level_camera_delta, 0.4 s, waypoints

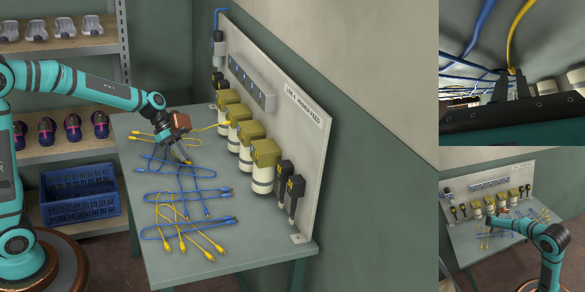R -102 956 1437, 56 71 -43, 61 0 79, 16. Camera 983, 1 53 85, 100 -2 0

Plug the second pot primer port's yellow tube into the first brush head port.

R508508494500500500500
